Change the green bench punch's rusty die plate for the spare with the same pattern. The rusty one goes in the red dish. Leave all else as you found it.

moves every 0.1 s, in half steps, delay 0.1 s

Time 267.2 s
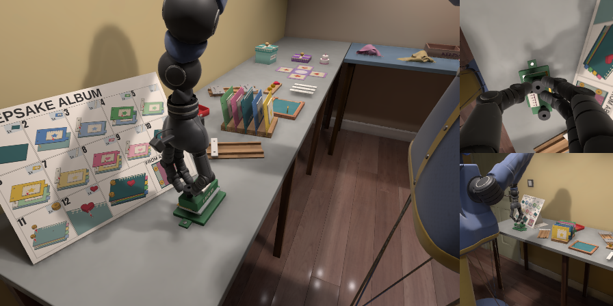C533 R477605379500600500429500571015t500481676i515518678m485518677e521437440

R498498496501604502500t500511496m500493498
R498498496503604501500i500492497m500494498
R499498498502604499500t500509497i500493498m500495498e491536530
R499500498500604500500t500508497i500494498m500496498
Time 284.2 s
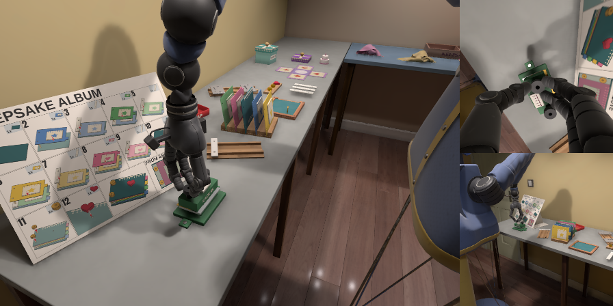C533 R477605379500600500437500578016t500480676i515519677m485519677e521439441

R501498497500508500500t500514494i500489496m500490496e495520521
R501498497500532500500t500513495m500490497e489546551
R499498498500560500500t500512496
R499498498500584500500t500511496i500491497m500491497
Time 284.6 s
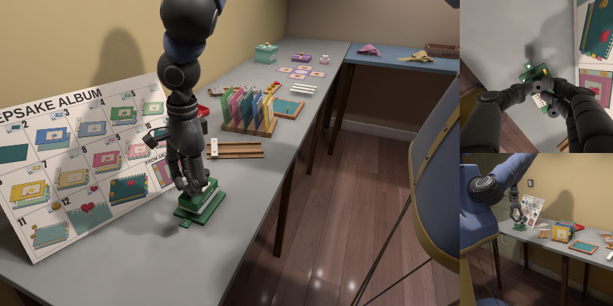C533 R477605379500600500450500587013t500482675i515518677m485518677e520443445

R498498496501598502500t500510496i500493498m500493498
R500498496501602502500t500508497i500496499m500494498
R501500497502604499500t500505498i500499500m500495498e491540530
R504502498502606499500t500501500i500504501m500496499
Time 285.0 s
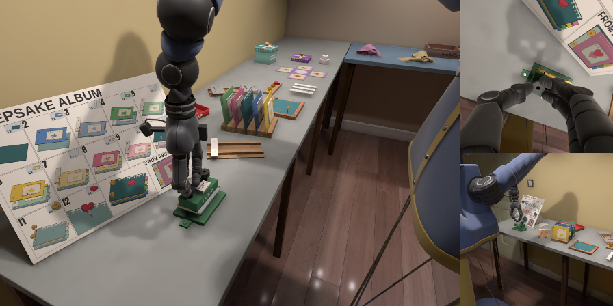C533 R475604379499600500516501599011t500484675i515513676m485521678e519451454

R505502497502608499500i500507502e491540525
R507502496500606500500m500493498
R507502496500602500500m500491497
R505504497500602500500i500503502e494540522
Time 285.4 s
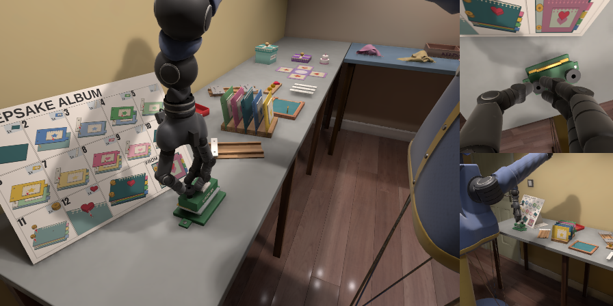C533 R475604380499600500579501561012t500483676i515514676m485521678e518457459

R506504494500602500500i500505503
R505502493499604498500i500508504
R506502490499602498500m500494499e493540517
R503504494500602500500i500506502m500496499e494536515
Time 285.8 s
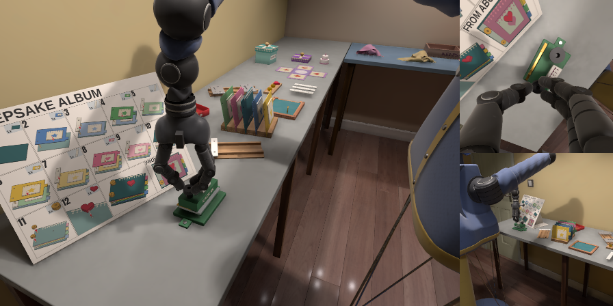C533 R475604380500600500600500492012t500482676i515513676m485519677e517465465

R502504492500596500500t500501500m500496499
R501504490500592500500m500496499e496530514
R501504490498594501500i500507502m500497500e499520510
R500502488498598501500e499522510
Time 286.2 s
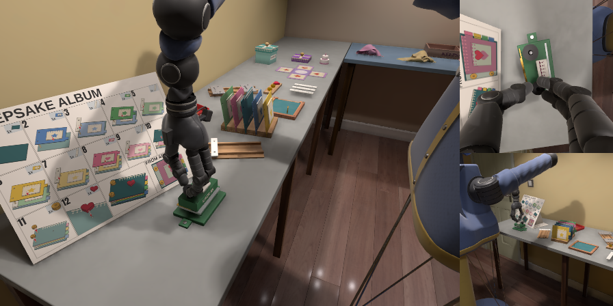C533 R476604381500600500572500431012t500482676i515513676m485521678e517470468

R501502493500600500500t500501500i500505502m500498500e497532515
R498504492501602502500
R498502492499604503500t500501500i500508503m500497499e497538515
R497502490499604503500t500501500e500534516
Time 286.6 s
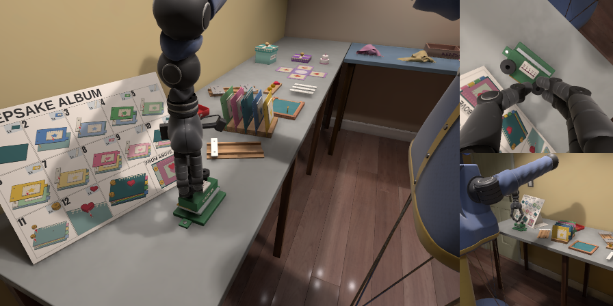C533 R477605381501600501509501400011t500481676i515508674m485522679e516475470

R495502491501602502500e498532513
R497502495501602502500m500498500e498534513
R498502496501602502500t500501499
R496502497501604502500
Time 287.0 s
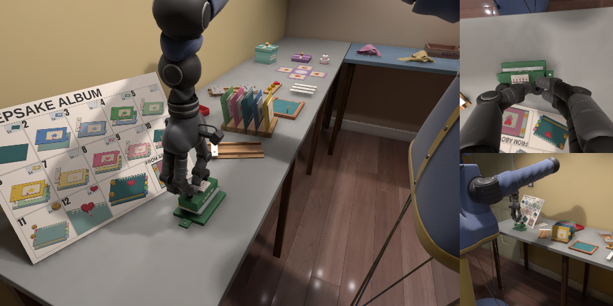C533 R478605380501600500440500420012t500480677i515508673m485522679e516481472

R494502497501602502500m500496499e500528512
R498502496501594502500i500506503m500497499e500492496
R499500498501580502500t500503500i500505503m500496499e502462487
R500500500503552501500t500502500i500502502m500498500e501466490
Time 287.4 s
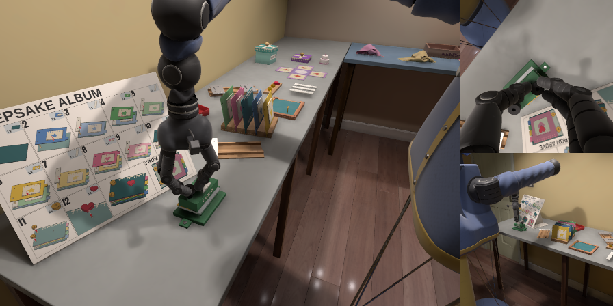C533 R477605379500600499405500469014t500480676i515510674m485522679e516485473

Rt500500499i500500499m500501500
R500502500500504500500t500498500i500501499m500503500
Rt500497500i500503499m500504500
Rt500496500i500505500m500505500
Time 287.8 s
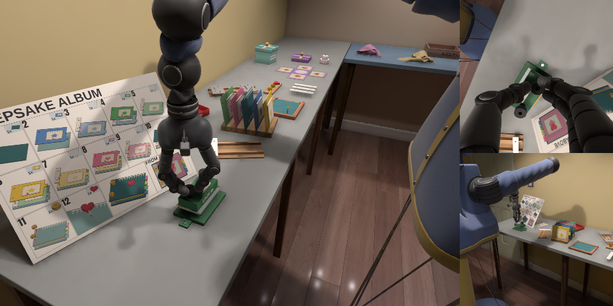C533 R477605379500600500400500492016t500479676i515511674m485523679e516480472

Rt500496500
Ri500505501
Ri500505501
R502498499500482500500
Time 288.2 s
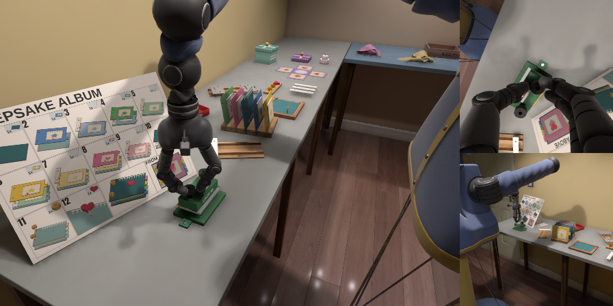C533 R477605380500600500400500492024t500474677i515514674m485528679e516480472

R502496499500458500500i500505502e502486495
R499494498500432500500
R499494498500412500500i500501501e502470487
R499494498500402500500i500501501m500499500
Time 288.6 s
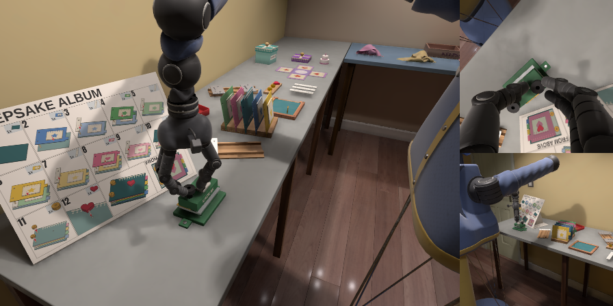C533 R477605380500600500406500465026t500474677i515519675m485528679e516478471

R500496500500400500500i500503501m500498499
R500498500500400500500t500499500i500504502e502472487
R500498500500398500500i500504502
R498500496500398500500i500503502m500499500e500470479
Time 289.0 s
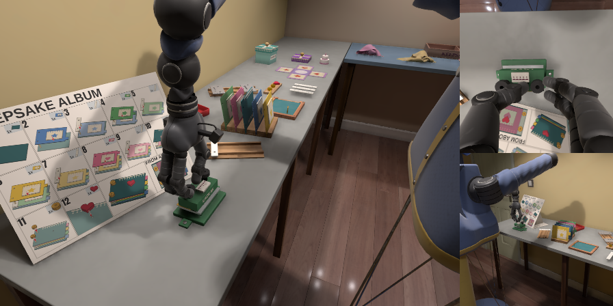C533 R476604380500600500460500408028t500474677i515522677m485526678e517471468

R498506496500398500500i500502501m500499500
R498506496500400500500i500502500
R501506497500400500500e500474479
R499502498500412500500
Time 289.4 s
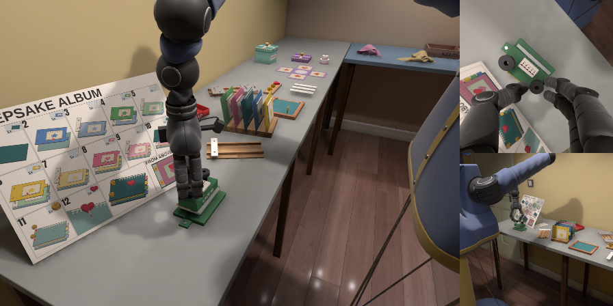C533 R476606380500600500532500405029t500473677i515524678m485525678e517465464

R501500497500426500500t500502500i500498500m500498500
R501500497500454500500t500505500i500495500m500494500
R501500497500480500500t500505500
Rt500505500i500495500m500494500
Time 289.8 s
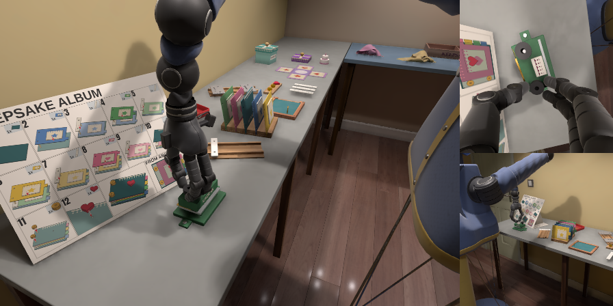C533 R476606380500600500570500429023t500476677i515522678m485522678e517461461

R501498497t500499500i500495500m500496500
Rt500508497i500495498m500494498
Rt500520492i500487495m500486494
Rt500529486i500481491m500480490
hold
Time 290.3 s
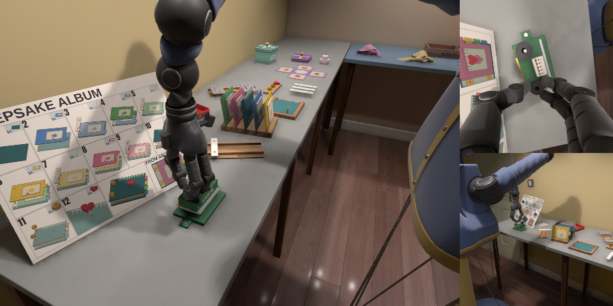C533 R476606380500600500570500429017t500478676i515518678m485518678e517461461

R503496496500512500500t500527487i500480492m500480492
R503496496500528500500t500528486i500479491m500479491e499508507
R503496496500544500500t500529486
R503496496500558500500
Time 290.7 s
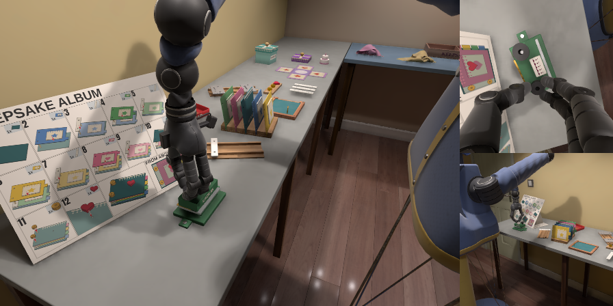C533 R476607380500600500561500421015t500480676i515517677m485517677e517462462

R503496496501566502500e498524517
R503496496501568502500t500527487i500482492
R502496495500570500500t500525488i500484493m500480492
R502496495500570500500i500486494e499524514
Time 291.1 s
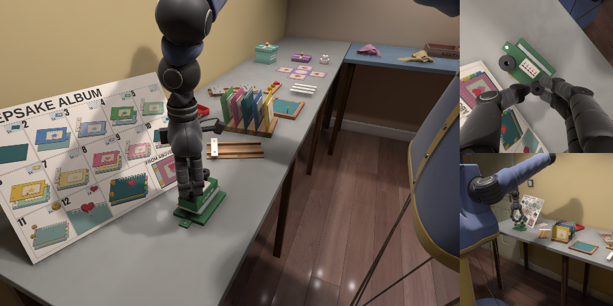C533 R476607380500600500520500402013t500481676i515515676m485517677e517466464

R502496495500562500500t500524489m500481492
R500496496500552500500t500523489i500488495
R500496496500534500500i500489495
R500496496500518500500t500523490
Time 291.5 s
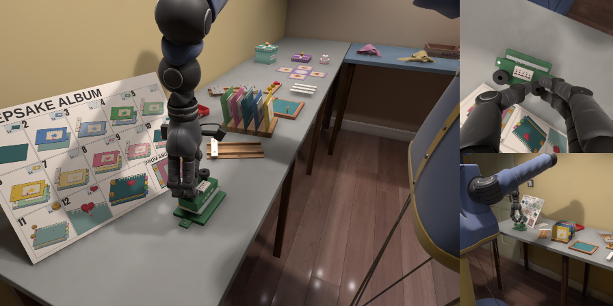C533 R477607380500600500482500402013t500481676i515514676m485518678e516470467

hold
Rt500522490
Rt500520491i500490496m500482493
Rt500509496i500496498m500491497
Rt500499500i500501500m500501500
Rt500498500i500502500m500502500
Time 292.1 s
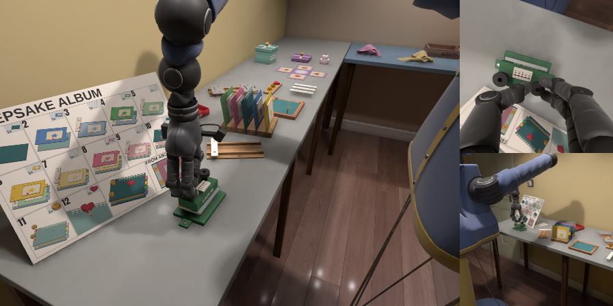C533 R477607380500600500479500402014t500480676i515514676m485519678e516470468

Rt500498500i500504500m500502500
Rt500497500i500505500m500503500
Rt500496500i500509501m500504500
Rt500496500i500511501
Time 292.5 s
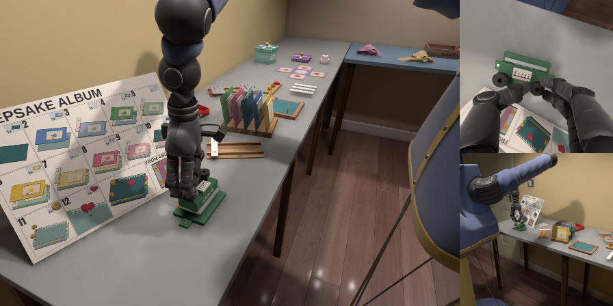C533 R477606380500600500478500403021t500476676i515517676m485522678e516471468

Rt500498500i500511502
Ri500504501
hold
R501490497i500498500
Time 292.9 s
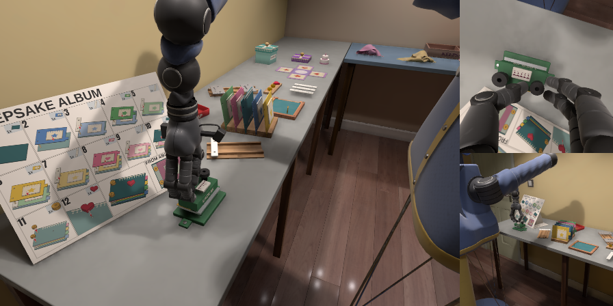C533 R476606380500600500477500403030t500473676i515527678m485525678e516471468

R501480497
R506462499500494504500e514470504
R516446500500486509500t500498500i500502500m500503500
R526442502500474516500t500492500i500507500m500508500
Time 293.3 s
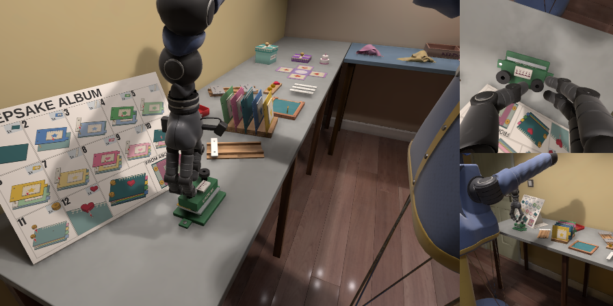C533 R477603380499600499478499402030t500473676i515526678m485525678e518467468

R536450503500462521500i500507500
R540458506502458524500
R540460506505456525500e540460531
R541460505505456525500e539460526
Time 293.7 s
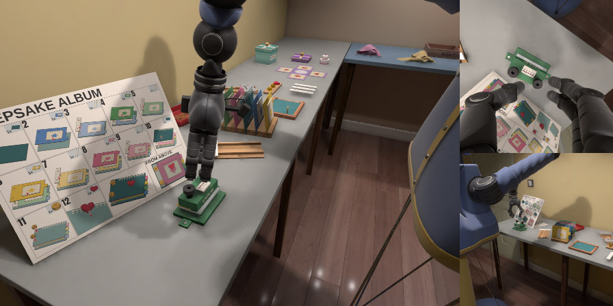C533 R484591382483598498506499400044t500466676i515532678m485533678e525458474

R539462504506458524500
R531468503506468519500
R523480501505478513500
R511488499502488508500
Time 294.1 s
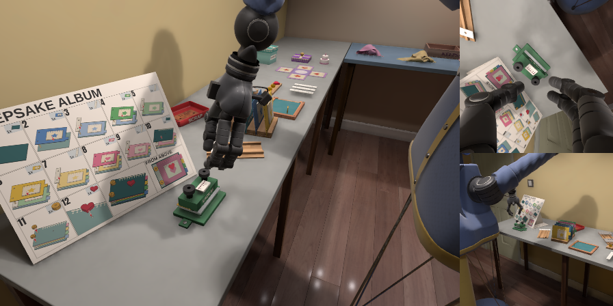C533 R490585382469595496531505405045t500465676i515533678m485533678e533450478

R504494498
hold
hold
hold
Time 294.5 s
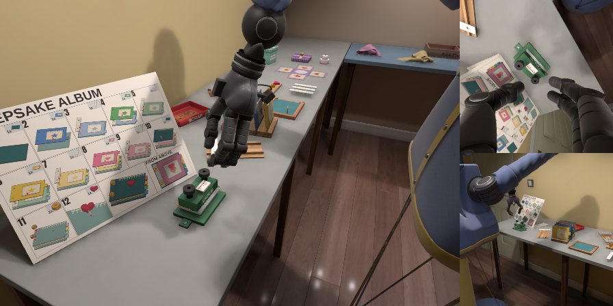C533 R492583383466594495536507407045t500465676i515533678m485533678e534449479

hold
hold
hold
hold
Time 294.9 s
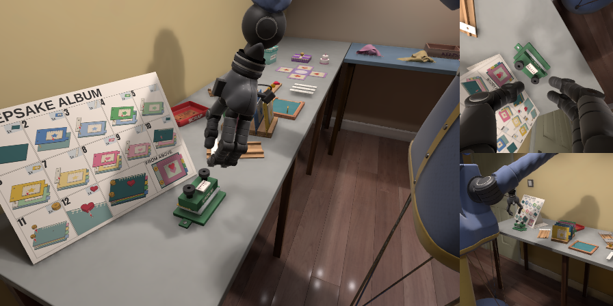C533 R492583383466594495535507407045t500465676i515533678m485533678e534449479

hold
hold
hold
hold
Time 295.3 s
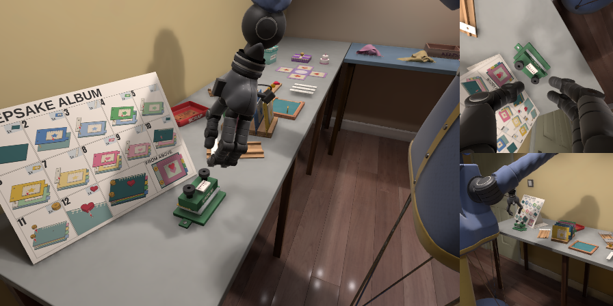C533 R492583383466594495535507407045t500465676i515533678m485533678e534449479

done
